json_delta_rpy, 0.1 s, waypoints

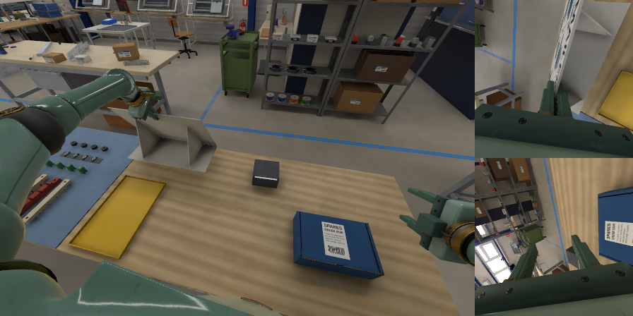R 424 -315 1179, 82 7 -57, -56 -6 -82, 60. L 623 536 1148, 48 3 -88, -87 -6 -48, 3. Base. Head 17 46. Camera 98 23 1568, 67 20 -72, 28 -96 0

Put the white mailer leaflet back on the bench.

{"right": {"position": {"x": -0.6, "y": 0.5, "z": -0.2}, "rotation": {"roll": 0.4, "pitch": 0.0, "yaw": -0.2}}, "left": {"position": {"x": 0.3, "y": 0.2, "z": 14.3}, "rotation": {"roll": 0.1, "pitch": -0.3, "yaw": -0.4}, "grip": 0.00}, "base": {"forward": 0.2, "left": -0.4, "turn_left": 0.0}, "head": {"pan": 0.8, "tilt": 0.1}}
